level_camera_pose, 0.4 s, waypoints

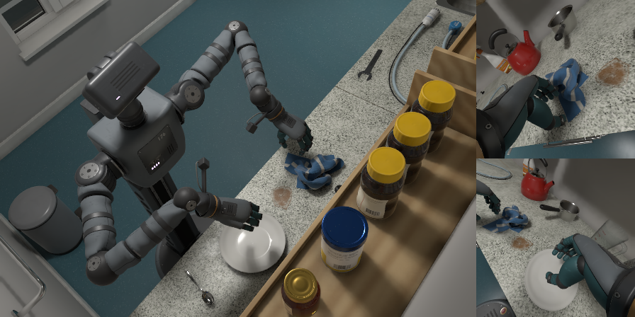R -133 1067 551, 6 96 29, 98 0 -20, 40, tips 15 19 124, 21 75 125, 4 74 125, -13 76 122, -28 77 109. L 23 1141 811, 2 100 0, -88 2 48, 45, tips 15 -17 125, 21 -76 125, 4 -77 125, -13 -77 122, -28 -79 109. Camera 2136, -11 82 56, 99 14 0
R467767388506596529598500480040t500500500i500500500m500500500r500500500l500500500 L506785453502600500412502548045t500500500i500500500m500500500r500500500l500500500

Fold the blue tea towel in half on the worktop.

R467767388507595529598499480040 L507797451502600499410502544045r500501501l500501500
